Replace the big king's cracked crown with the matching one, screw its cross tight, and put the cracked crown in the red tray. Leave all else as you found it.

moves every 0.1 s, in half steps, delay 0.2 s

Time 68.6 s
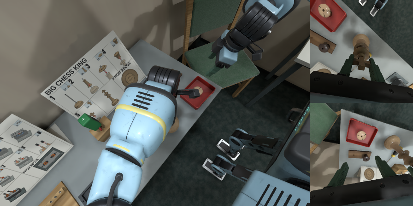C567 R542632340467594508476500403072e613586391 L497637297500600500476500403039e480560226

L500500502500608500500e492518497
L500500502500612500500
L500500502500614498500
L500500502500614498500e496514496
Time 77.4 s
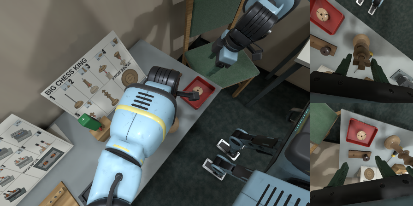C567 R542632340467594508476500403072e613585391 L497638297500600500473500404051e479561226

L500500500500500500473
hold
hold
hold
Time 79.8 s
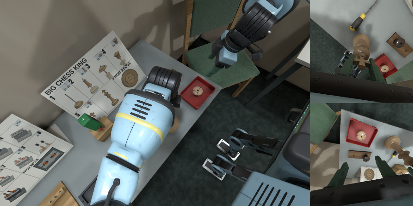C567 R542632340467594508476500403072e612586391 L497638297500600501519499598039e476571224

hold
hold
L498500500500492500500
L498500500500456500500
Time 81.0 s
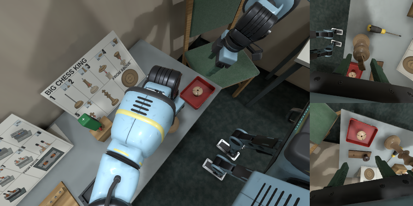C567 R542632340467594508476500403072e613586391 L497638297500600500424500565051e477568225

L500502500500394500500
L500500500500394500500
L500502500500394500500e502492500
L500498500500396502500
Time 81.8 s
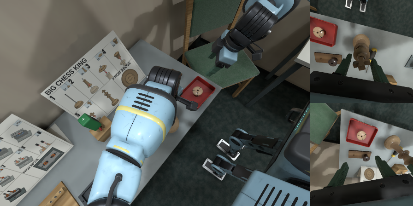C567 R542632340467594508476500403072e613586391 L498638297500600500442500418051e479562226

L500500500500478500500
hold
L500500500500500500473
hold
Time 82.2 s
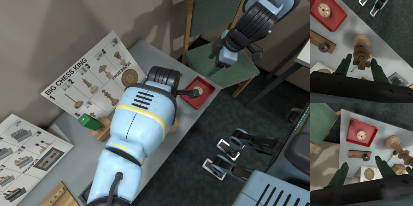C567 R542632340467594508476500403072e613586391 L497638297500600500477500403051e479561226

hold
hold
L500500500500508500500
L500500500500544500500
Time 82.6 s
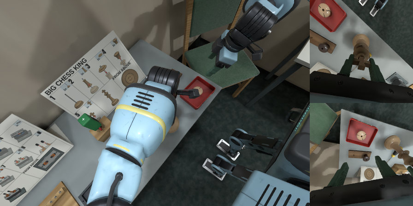C567 R542632340467594508476500403072e613586391 L497638297500600500477500403039e479561226

L500500500500584500500e494516497
L502500500500602500500
L502500502500606500500
L502500502500606498500e496514496
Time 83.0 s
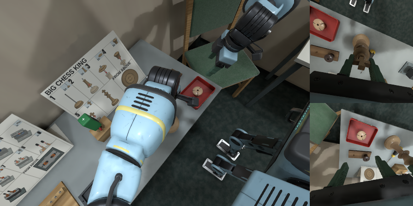C567 R542632340467594508476500403072e613586391 L497638297500600500440500420039e479562226

L502500502500606498500
L502500502500606498500
L502500502500604498500e496514498
L502500502500606498500
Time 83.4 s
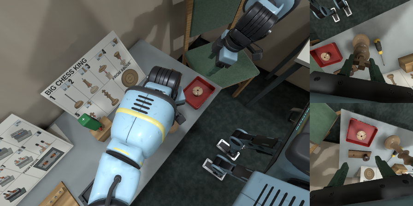C567 R542631340467594508476500403072e613585391 L497638297499600500401499486039e478565225

L502500502498606498500e496514500
L502500502498606498500
L502500500498606498500e496516498
L502500500498606498500
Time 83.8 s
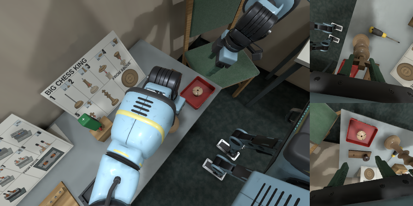C567 R542631340467594508476500403072e613586391 L497638297499600501420499560039e477567225

L502500500498606498500
L502500502498606498500e498508502
L502500502498598500500
L502500500498562500500
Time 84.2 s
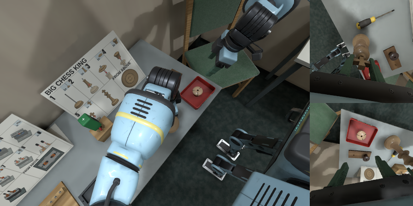C567 R542632340467594508476500403072e613586391 L497638297500600501477499597039e477569224

L500500500498522500500
hold
L500500500498500500500
hold
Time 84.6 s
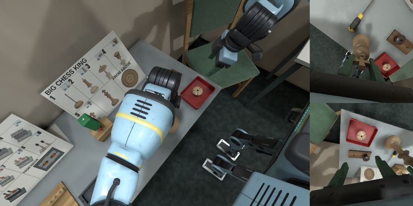C567 R542632340467594508476500403072e613586391 L497638297500600501523499597039e477570224

L502500500498500500514
L502500500498500500512
hold
hold
L498500500500492500500
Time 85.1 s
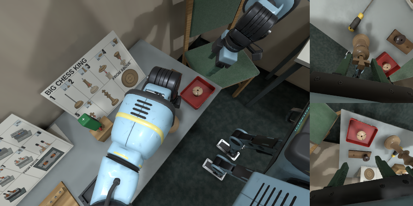C567 R542632340467594508476500403072e613586391 L498638297500600501524499597051e477570224

L498500500500456500500e500502502
L500500500500418500500
L500500500500398500500e502492504
L500500500500394500500
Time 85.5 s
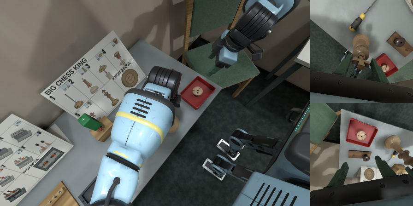C567 R542632340467594508476500403072e613586391 L497638297500600500510500599051e477570225

L500500500500394500500e502492502
L500498500500396502500
L500502498500394500500e502494502
L500500500500394500500
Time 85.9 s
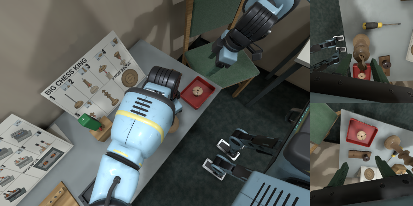C567 R542631340467594508476500403072e613586391 L497638297500600500438500579051e477568225

L500500500500394500500
L500500500500394500500e502492500
L500500500500396500500
L498500498500396502500
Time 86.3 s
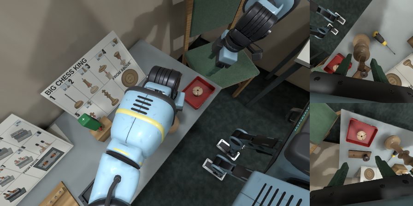C567 R542632340467594508476500403072e613586391 L497638297500600500401500511051e478566225

L500500500500394502500e504486504
L502500500500394500500
L500500500500394500500e502492498
L498498500502400500500
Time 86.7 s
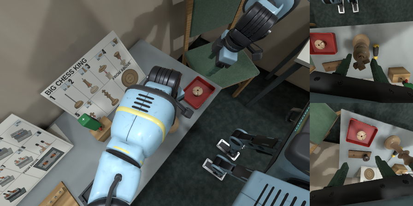C567 R542632340467594508476500403072e613586391 L497638297500600500422500438051e479563226

R500500500 L500500498500438500500
L500500500500478500500
hold
L500500500500500500473
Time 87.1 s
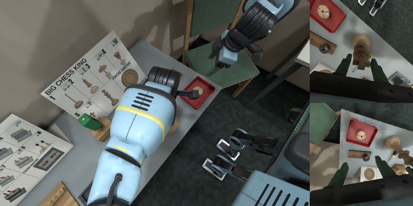C567 R542632340467594508476500403072e613586391 L497638297500600500473500404051e479561226

hold
hold
hold
L500500500500508500500
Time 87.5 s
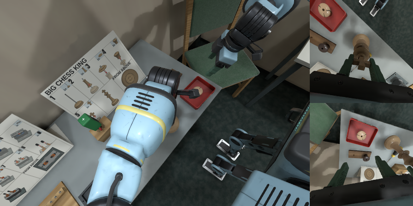C567 R542632340467594508476500403072e613586391 L497638297500600500477500403039e479561226

L500500500500548500500
L500500500500590500500e496510496
L500500502500608500500
L500500502500612500500e494516497
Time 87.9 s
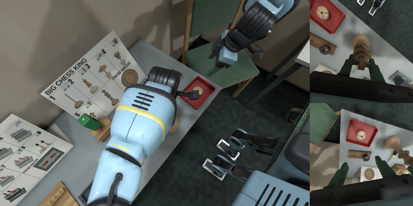C567 R542632340467594508476500403072e613586391 L497638297500600500471500404039e479562226

L502500502500612498500
L502500502500614498500
L502500502500614498500e496516496
L502500502500612498500
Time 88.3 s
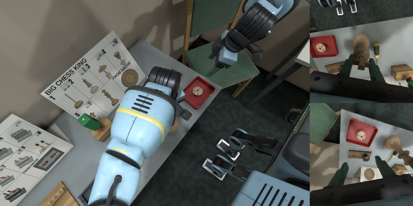C567 R542632340467594508476500403072e612586391 L497638297500600500407500463039e478565225

L502500502498612498500e496514500
L502500502498614498500
L502500502498614498500
L502500502498614498500e496514498
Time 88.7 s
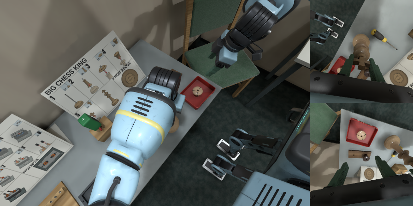C567 R542631340467594508476500403072e613586391 L497638297500600501406499535039e477567225

L502500500498612498500
L502500500498608498500
L502500500498584500500e498508502
L502500502498558500500
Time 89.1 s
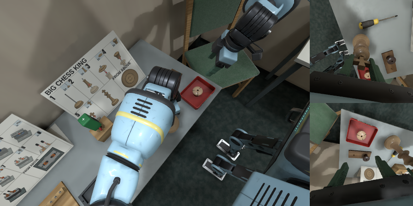C567 R542632340467594508476500403072e613586391 L497638297500600501473499596039e477570224

L500500500498534500500
L502500500498518500514
L502500500498506500512
L502500500498502500500
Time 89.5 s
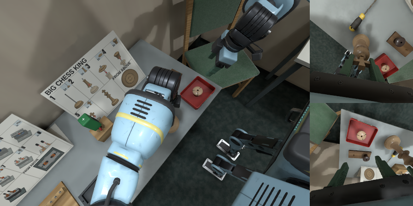C567 R542632340467594508476500403072e613586391 L497638297500600501520499598039e476571224

hold
L498500500500492500500
L498500500500456500500
L500500500500416500500e502494504
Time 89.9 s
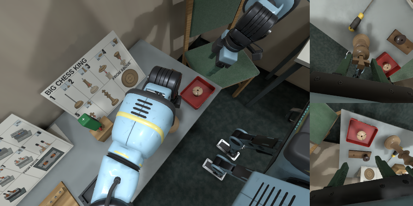C567 R542632340467594508476500403072e613586391 L498638297500600500524500597051e476571225

L500500500500398500500
L500500500500394500500e502492502
L500500500500394500500
L500500500500394502500e502492502
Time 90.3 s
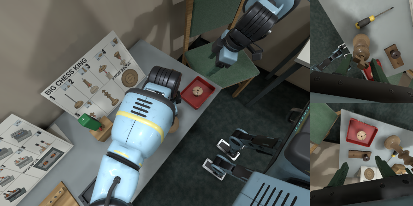C567 R542632340467594508476500403072e613586391 L498638297500600500482500598051e477569225

L500498500500394502500
L500500500500396500500e502490500
L500502498500396500500
L500500498500394500500e502492500
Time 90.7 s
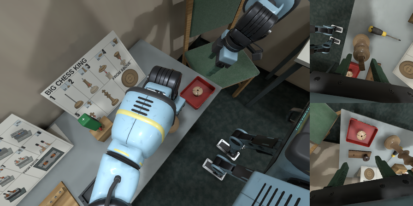C567 R542631340467594508476500403072e613585391 L498638297500600500413500549051e477567225

L500498500502394500500
L498500500500394500500e502492500
L500500500500396500500
L500500500500394500500
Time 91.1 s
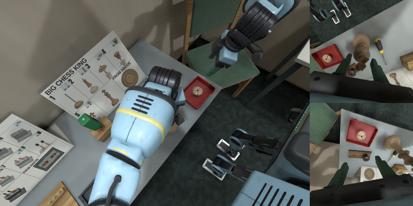C567 R542632340467594508476500403072e613586391 L498638297500600500404500472051e478565225

L500500500500394500500e504488504
L498498500500402502500
L500500498500438502500
L500500500500478500500
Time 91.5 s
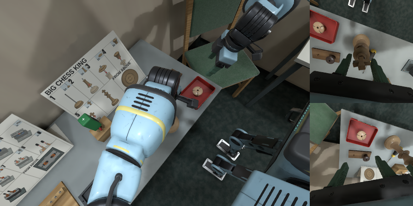C567 R542632340467594508476500403072e613586391 L497638297500600500451500413051e479562226

hold
L500500500500500500473
hold
hold
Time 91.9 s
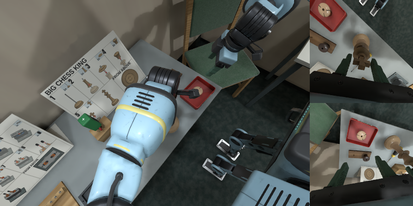C567 R542632340467594508476500403072e613586391 L497638297500600500477500403051e479561226

hold
L500500500500508500500
L500500500500544500500e496510496
L500500500500582498500
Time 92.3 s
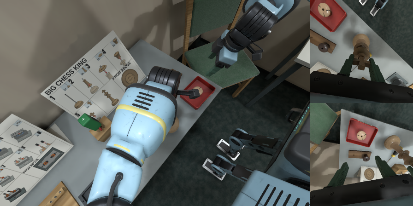C567 R542632340467594508476500403072e613586391 L497638297500600500477500403039e479561226

L500500500500602498500
L502500502500606498500e496518498
L502500502500606498500
L502500500500606498500
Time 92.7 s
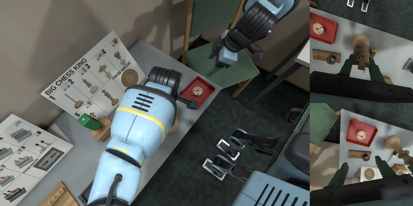C567 R542632340467594508476500403072e613586391 L497638297500600500432500426039e479563226

L502500502498606498500e496512498
L502500502498606498500
L502500500498606498500e496514498
L502500500498606498500
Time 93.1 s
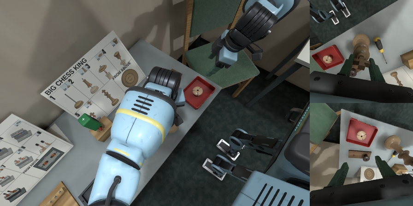C567 R542632340467594508476500403072e613586391 L497638297500600501401500486039e478566225

L502500502498606498500
L502500502498606498500e496516502
L502500502498606498500
L502500500498606498500
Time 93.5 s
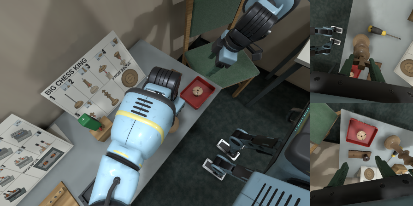C567 R542632340467594508476500403072e613586391 L497638297500600501426499567039e477568225

L502500500498606500500e498508500
L502500500498600500500
L500500500498562500500
L500500502498522500500
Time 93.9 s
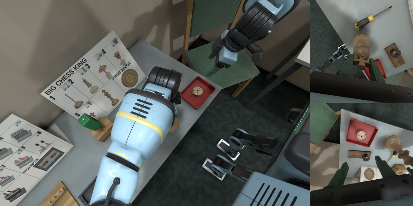C567 R542632340467594508476500403072e613586391 L497638297500600501486499599039e477570224

L502500502498504500500
hold
L502500500498500500514
L500500500498498500512
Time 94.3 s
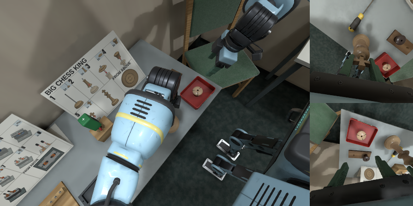C567 R542632340467594508476500403072e613586391 L497638297500600501523499597039e476571224

hold
L500500500500500500500
L500500500500494500500
L500500500500456500500e500500500
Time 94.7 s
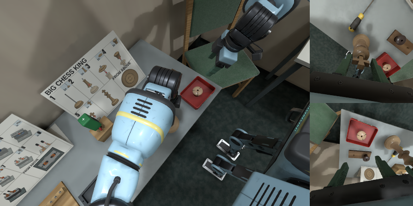C567 R542632340467594508476500403072e613586391 L497638297500600500523500597051e477571225

L500500500500416500500
L500500500500398500500e502492502
L500500500500396500500
L500500498500394500500e502492502
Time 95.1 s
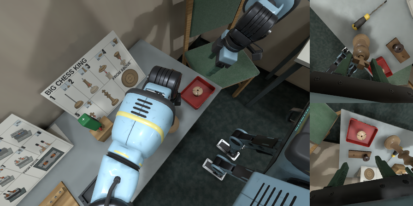C567 R542632340467594508476500403072e613585391 L497638297500600500492500600051e477570225

L500500498500394500500
L500500500500396500500e502492502
L500498502500394502500
L500502500500394502500e502492502
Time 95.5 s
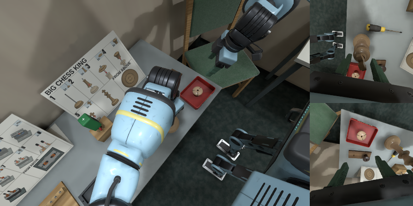C567 R542632340467594508476500403072e613586391 L497638297500600500424500565051e477568225

L500500498500394500500
L500500498502394500500
L498500500500396500500e502492500
L500500500500396500500
